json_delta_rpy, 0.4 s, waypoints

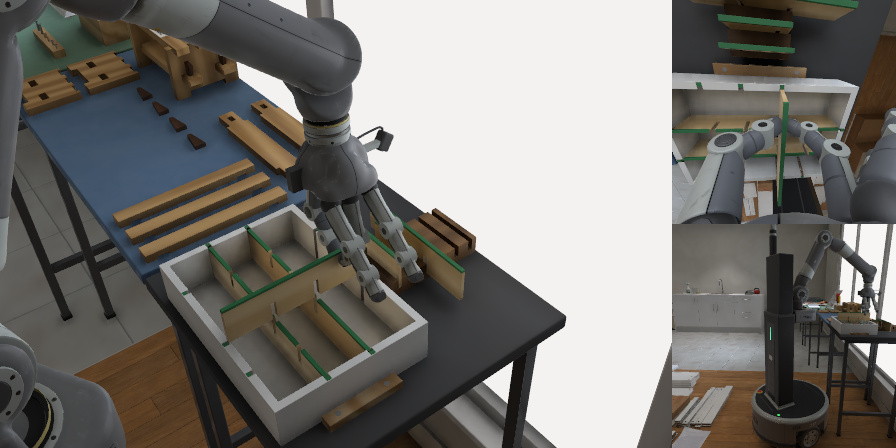R 489 -224 131, -9 -7 -99, -52 -85 11, 0, tips 0 -12 174, 30 126 156, 0 10 177, -30 126 156. Base. Camera -211 -563 800, 70 34 -62, 39 -92 -6

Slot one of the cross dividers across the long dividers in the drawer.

{"arm": {"position": {"x": -0.7, "y": 0.4, "z": -10.0}, "rotation": {"roll": -0.2, "pitch": -0.4, "yaw": 0.0}, "thumb": {"thumb_x": 0.0, "thumb_y": 28.1, "thumb_z": -15.5}, "index": {"index_x": 0.0, "index_y": -0.1, "index_z": 0.1}, "middle": {"middle_x": 0.0, "middle_y": -41.5, "middle_z": -28.4}, "ring": {"ring_x": 0.0, "ring_y": 0.5, "ring_z": -0.1}}}
